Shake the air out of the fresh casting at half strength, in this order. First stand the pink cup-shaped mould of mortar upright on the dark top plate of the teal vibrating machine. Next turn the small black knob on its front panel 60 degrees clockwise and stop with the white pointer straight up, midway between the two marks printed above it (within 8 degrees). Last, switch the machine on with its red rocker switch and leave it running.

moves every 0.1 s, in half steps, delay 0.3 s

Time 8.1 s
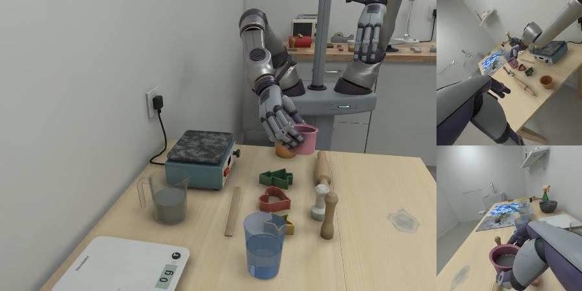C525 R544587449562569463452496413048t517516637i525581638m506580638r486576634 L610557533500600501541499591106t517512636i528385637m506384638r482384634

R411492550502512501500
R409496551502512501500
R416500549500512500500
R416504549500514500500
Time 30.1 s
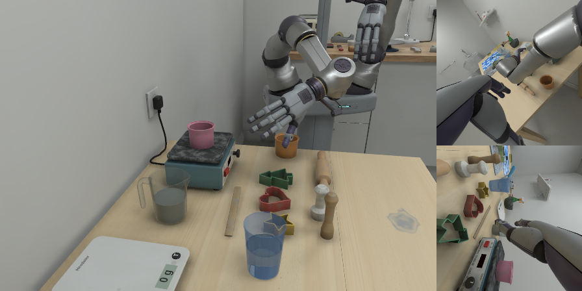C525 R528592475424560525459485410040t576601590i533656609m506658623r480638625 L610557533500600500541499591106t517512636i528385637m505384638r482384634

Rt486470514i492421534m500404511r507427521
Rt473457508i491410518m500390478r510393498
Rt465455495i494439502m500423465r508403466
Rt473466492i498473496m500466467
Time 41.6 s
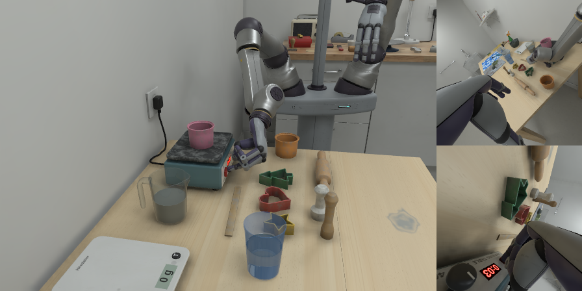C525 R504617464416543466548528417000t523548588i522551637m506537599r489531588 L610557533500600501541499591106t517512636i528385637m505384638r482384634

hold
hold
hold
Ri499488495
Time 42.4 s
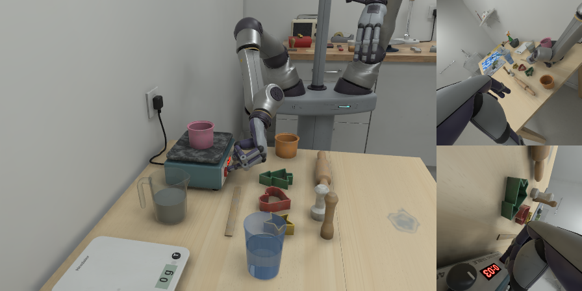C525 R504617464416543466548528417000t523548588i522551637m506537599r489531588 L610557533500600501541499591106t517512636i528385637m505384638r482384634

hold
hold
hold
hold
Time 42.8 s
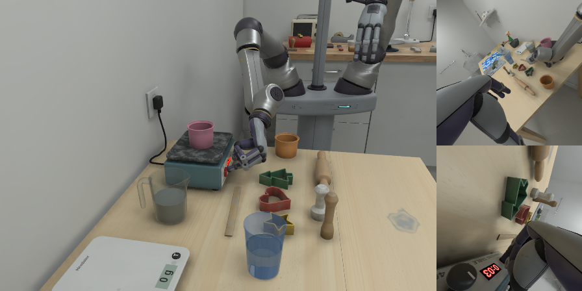C525 R504617464416543466548528417000t523548588i522551637m505537599r489531588 L610557533500600501541499591106t517512636i528385637m505384638r482384634

hold
Ri499489495
hold
hold
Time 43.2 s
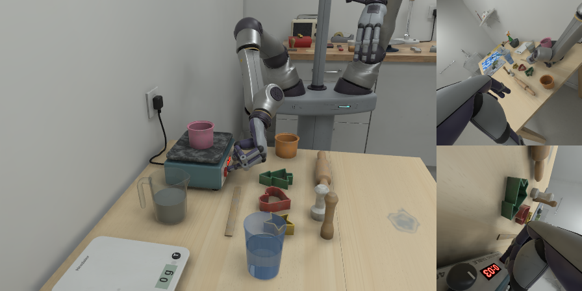C525 R504617464416543466548528417000t523548588i522551637m505537599r489531588 L610557533500600501541499591106t517512636i528385637m506384638r482384634

hold
hold
hold
hold
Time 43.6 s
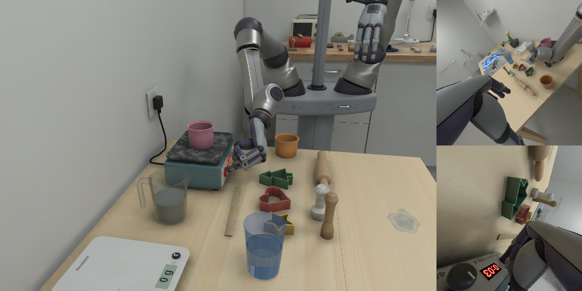C525 R504617464416543466548528417000t523548588i522551637m506537599r489531588 L610557533500600501541499591106t517512636i528385637m505384638r482384634

hold
hold
R496500499
R513498498
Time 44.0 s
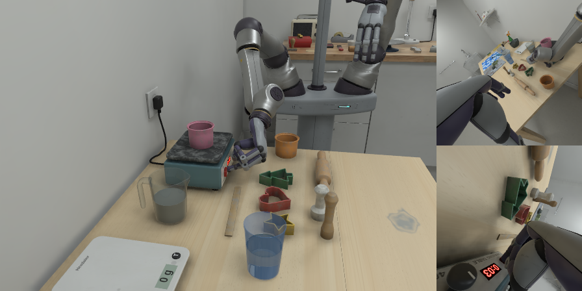C525 R504617464416543466548528417000t523548588i522551637m506537599r489531588 L610557533500600501541499591106t517512636i528385637m506384638r482384634

R532490493502500501500i499492496
R549478492500496500500i500499500 L500500500
R558456494500496500500i500504502
R558436497i500505502
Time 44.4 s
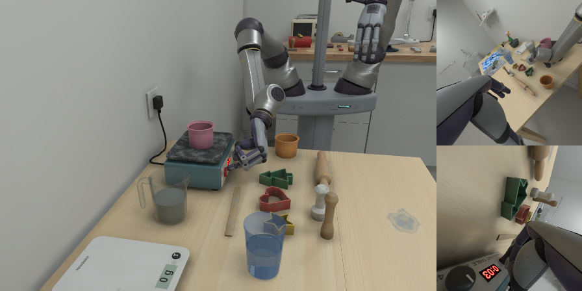C525 R504617464416542467547528416000t523548588i522546635m506537599r489531588 L610557533501600500541499591106t517512636i528385637m506384638r482384634

R552426500i500503501
R546426502499502502500i500502501
R540430503 L500500500
R537440503498502499500
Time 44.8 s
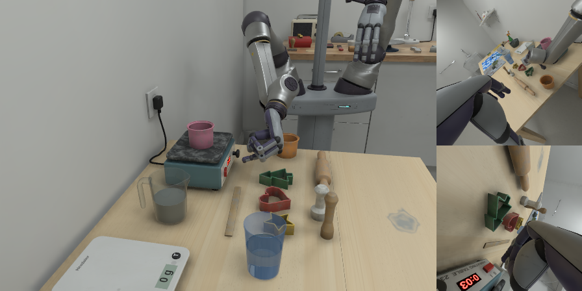C525 R516608463416542465549528417000t523548588i522550636m506537599r489531588 L610557533501600501541499591106t517512636i528385637m505384638r482384634

R531446503
R527454502499502502500
R514474502
hold
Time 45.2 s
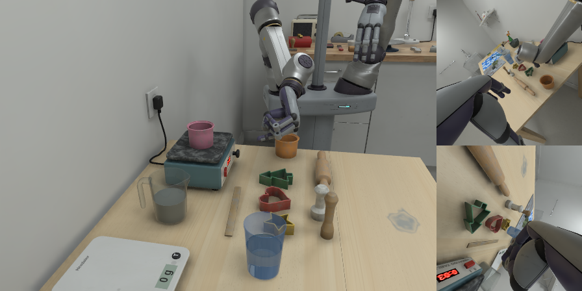C525 R525593463416542466548528417000t523548588i522552637m505537599r489531588 L610557533501600501541499591106t517512636i528385637m506384638r482384634

hold
R500500500
hold
hold
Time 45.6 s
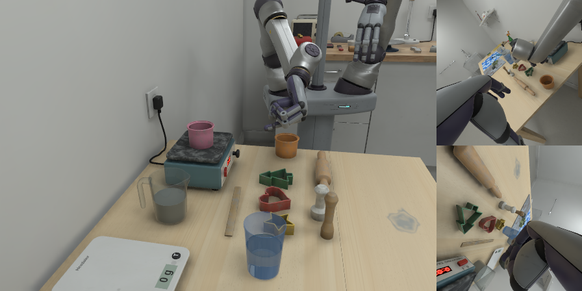C525 R529587464415541466547528416000t523548588i522552637m505537599r489531588 L610557533501600500541499591106t517512636i528385637m505384638r482384634

hold
Ri500501500
Rt499501510i501511503m500503504r500500502
Rt497491532i502528505m500519523r500506514
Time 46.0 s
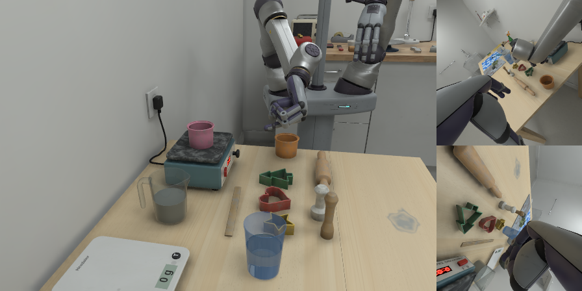C525 R529587464415541466547528416000t523548588i522552637m506537599r489531588 L610557533500600500541499591106t517512636i528385637m506384638r482384634

Rt495464547i505549503m500548537r498530538
Rt494445536i504546498m500568532r495562543
Rt496452516m500551516r494568529
Rt498471501i502517496
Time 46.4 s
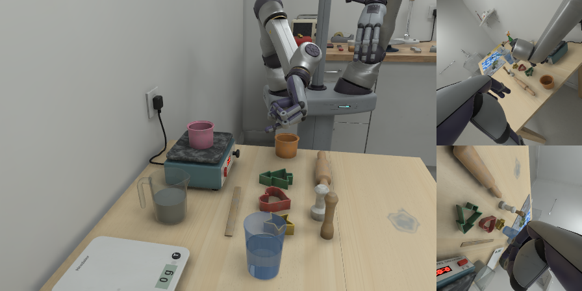C525 R529587464415541466547528416000t523548601i523564640m506541606r489532592 L610557533500600500541499591106t517512636i528385637m506384638r482384634

Rt500488498m500515499r498523500
Rr499514498
Rr499510499
hold
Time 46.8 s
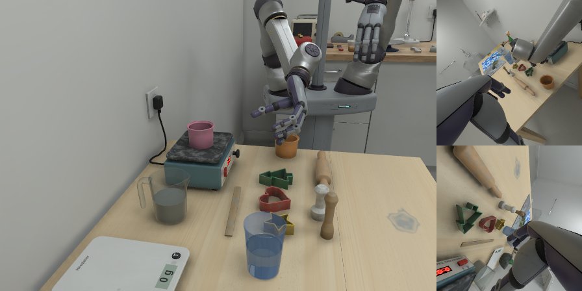C525 R529587464415541466547528416099t516492637i528610639m506606639r484601635 L610557533500600500541499591106t517512636i528385637m505384638r482384634

Rt500499500
hold
hold
hold
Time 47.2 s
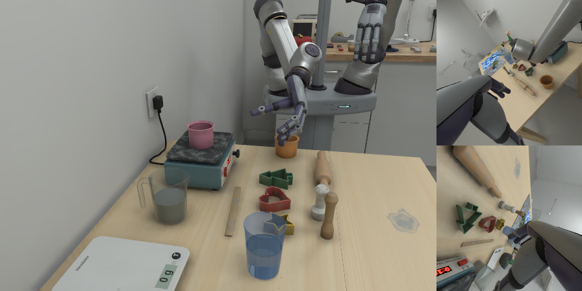C525 R529587464415541466547528416106t517488636i528615637m506615638r482615634 L610557533500600500541499591106t517512636i528385637m505384638r482384634

hold
hold
hold
hold
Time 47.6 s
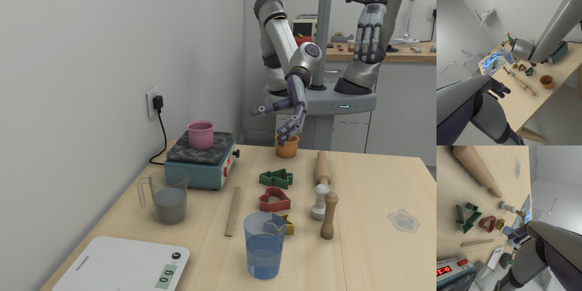C525 R529587464415541466547528416106t517487636i528615637m506615638r482616634 L610557533500600500541499591106t517512636i528385637m505384638r482384634

hold
hold
hold
hold
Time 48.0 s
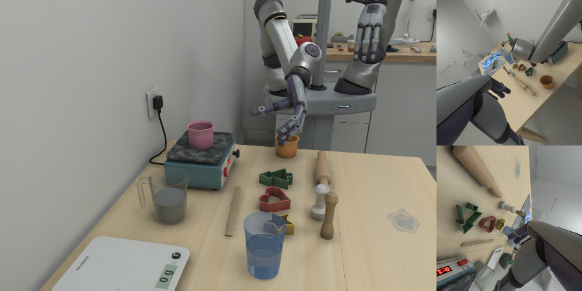C525 R529587464415541466547528416106t517487636i528615637m506615638r482616634 L610557533500600500541499591106t517512636i528385637m505384638r482384634

hold
hold
hold
hold
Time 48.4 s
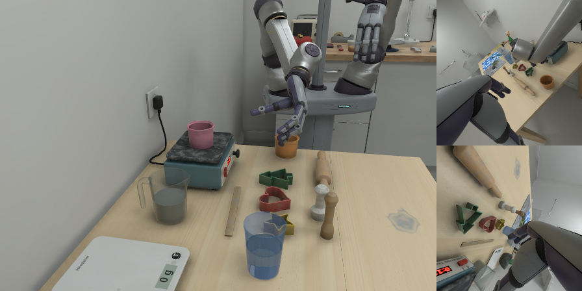C525 R529587464415541466547528416106t517487636i528615637m506615638r482616634 L610557533500600500541499591106t517512636i528385637m506384638r482384634

hold
hold
hold
hold
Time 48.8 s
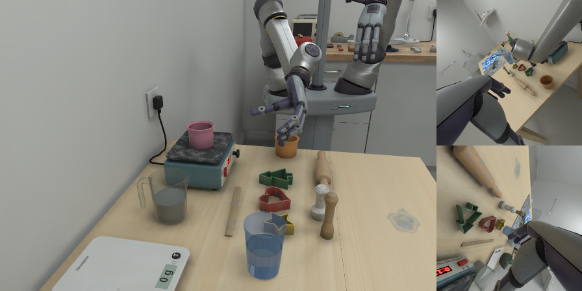C525 R529587464415541466547528416106t517487636i528615637m505615638r482616634 L610557533500600500541499591106t517512636i528385637m505384638r482384634

hold
hold
hold
hold
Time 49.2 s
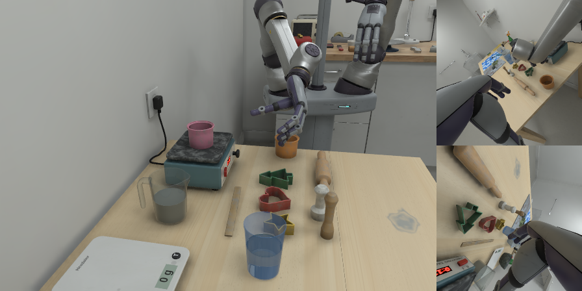C525 R529587464415541466547528416106t517487636i528615637m506615638r482616634 L610557533500600500541499591106t517512636i528385637m505384638r482384634

hold
hold
hold
hold
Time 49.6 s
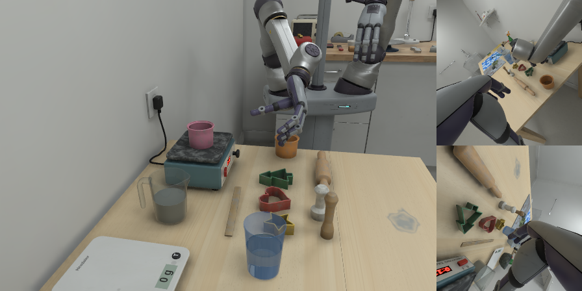C525 R529587464415541466547528416106t517487636i528615637m506615638r482616634 L610557533500600500541499591106t517512636i528385637m505384638r482384634

hold
hold
hold
hold
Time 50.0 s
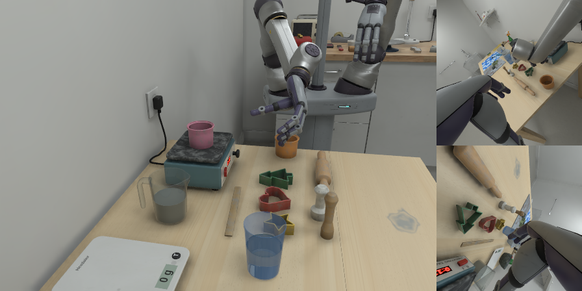C525 R529587464415541466547528416106t517487636i528615637m505615638r482616634 L610557533500600500541499591106t517512636i528385637m506384638r482384634

hold
hold
hold
hold
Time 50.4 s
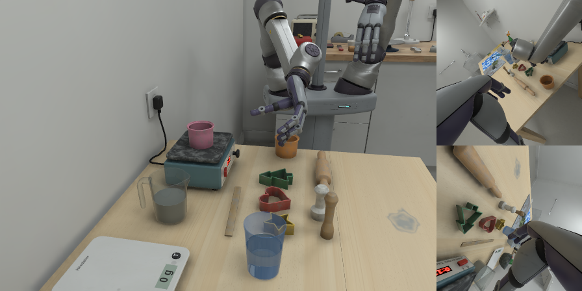C525 R529587464415541466547528416106t517487636i528615637m505615638r482616634 L610557533500600500541499591106t517512636i528385637m506384638r482384634

hold
hold
hold
hold
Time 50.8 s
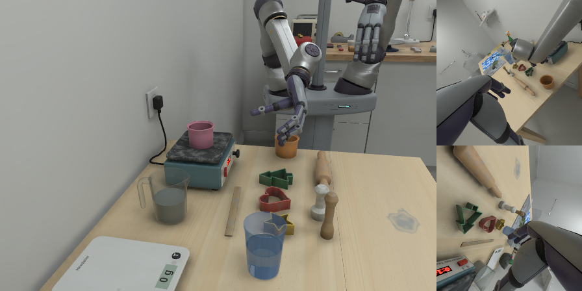C525 R529587464415541466547528416106t517487636i528615637m505615638r482616634 L610557533500600500541499591106t517512636i528385637m506384638r482384634

hold
hold
hold
hold
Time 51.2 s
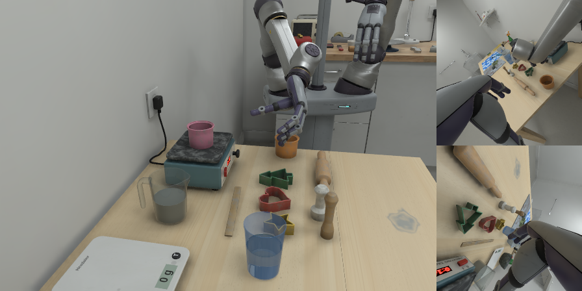C525 R529587464415541466547528416106t517487636i528615637m506615638r482616634 L610557533500600500541499591106t517512636i528385637m506384638r482384634

hold
hold
hold
hold
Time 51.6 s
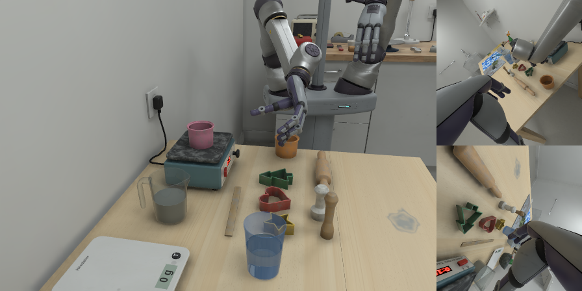C525 R529587464415541466547528416106t517487636i528615637m505615638r482616634 L610557533500600500541499591106t517512636i528385637m505384638r482384634

hold
hold
hold
hold
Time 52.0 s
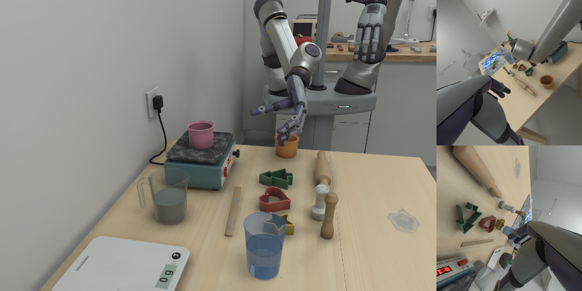C525 R529587464415541466547528416106t517487636i528615637m505615638r482616634 L610557533500600500541499591106t517512636i528385637m505384638r482384634

hold
hold
hold
hold
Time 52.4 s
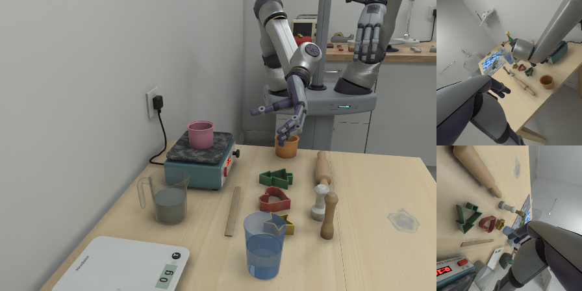C525 R529587464415541466547528416106t517487636i528615637m505615638r482616634 L610557533500600500541499591106t517512636i528385637m505384638r482384634

hold
hold
hold
hold
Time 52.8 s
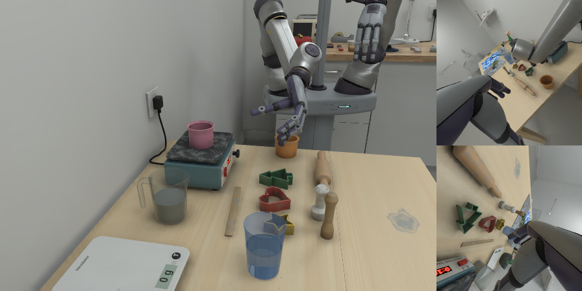C525 R529587464415541466547528416106t517487636i528615637m505615638r482616634 L610557533500600500541499591106t517512636i528385637m505384638r482384634

hold
hold
hold
hold
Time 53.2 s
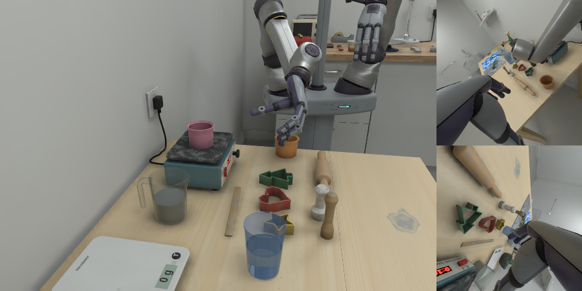C525 R529587464415541466547528416106t517487636i528615637m505615638r482616634 L610557533500600500541499591106t517512636i528385637m506384638r482384634

hold
hold
hold
hold
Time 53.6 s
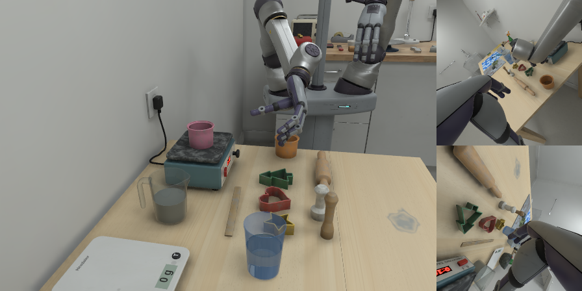C525 R529587464415541466547528416106t517487636i528615637m505615638r482616634 L610557533500600500541499591106t517512636i528385637m505384638r482384634

done
